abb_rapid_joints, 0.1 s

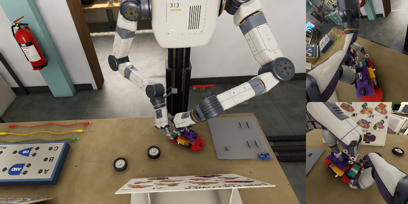R joints -15 24 -36 116 -14 -45 78, 380 -60 25, 16 51 -84, 96 -27 2, 34, tips 20 14 124, 17 82 125, 6 44 73, -10 40 65, -22 40 58. L joints 47 25 -77 93 80 -61 -53, 402 -22 68, 0 1 -100, 34 94 1, 5, tips 17 -33 123, 16 -61 125, 7 -45 68, -10 -42 60, -22 -41 54. Torso joints 838. Base. Camera 932 -108 771, -72 -5 -70, -1 100 -7
T_ROB_R: MoveAbsJ [-14.9,24.1,-36.1,115.6,-13.7,-45.1,77.6], vmax, fine, tool0;
T_ROB_R: g_MoveTo 33.8;
T_ROB_R: Set_thumb [19.8,14.2,123.8];
T_ROB_R: Set_index [16.5,82.4,125.1];
T_ROB_R: Set_middle [6.1,43.7,73.2];
T_ROB_R: Set_ring [-9.6,40.0,65.2];
T_ROB_R: Set_little [-21.6,39.7,58.5];
T_ROB_L: MoveAbsJ [47.2,24.9,-76.8,93.0,80.3,-61.4,-53.4], vmax, fine, tool0;
T_ROB_L: g_MoveTo 5.1;
T_ROB_L: Set_thumb [16.8,-32.8,123.4];
T_ROB_L: Set_index [16.0,-60.6,124.8];
T_ROB_L: Set_middle [6.6,-45.2,68.4];
T_ROB_L: Set_ring [-9.9,-42.1,60.2];
T_ROB_L: Set_little [-21.8,-40.7,54.3];
Set_torso [837.7];
Set_base [0.0,0.0,0.0];

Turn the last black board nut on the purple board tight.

T_ROB_R: MoveAbsJ [-14.8,23.8,-36.2,114.3,-13.8,-45.1,77.5], vmax, fine, tool0;
T_ROB_R: g_MoveTo 31.7;
T_ROB_R: Set_thumb [15.1,15.4,123.9];
T_ROB_R: Set_index [15.4,79.0,125.0];
T_ROB_R: Set_middle [6.1,43.7,72.5];
T_ROB_R: Set_ring [-9.6,40.0,65.3];
T_ROB_R: Set_little [-21.5,39.7,58.5];
T_ROB_L: MoveAbsJ [47.3,24.7,-76.8,92.7,80.5,-61.5,-53.6], vmax, fine, tool0;
T_ROB_L: g_MoveTo 0.1;
T_ROB_L: Set_thumb [14.1,-42.8,121.3];
T_ROB_L: Set_index [17.3,-51.1,122.4];
T_ROB_L: Set_middle [6.6,-45.2,68.6];
T_ROB_L: Set_ring [-9.9,-42.1,60.7];
T_ROB_L: Set_little [-21.7,-40.8,54.8];
Set_base [0.0,0.1,0.0];
